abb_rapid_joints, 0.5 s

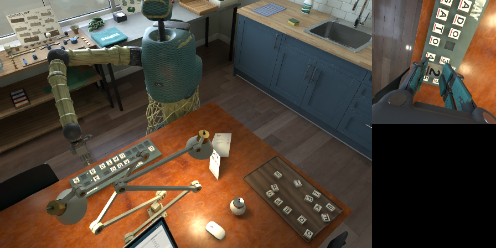R joints 117 30 50 85 -63 -70 78, 852 -187 161, -2 -1 -100, 60 80 -2, 35. Torso joints 573. Base. Camera 1522 633 1301, -67 -23 -71, -29 96 -3
MoveAbsJ [117.1,30.3,49.9,85.1,-62.6,-69.7,78.4], vmax, fine, tool0;
g_MoveTo 35.3;
Set_torso [573.4];
Set_base [0.0,0.0,0.0];

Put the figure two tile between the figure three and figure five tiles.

MoveAbsJ [108.2,25.2,50.4,72.3,-63.1,-67.3,72.9], vmax, fine, tool0;
g_MoveTo 21.5;
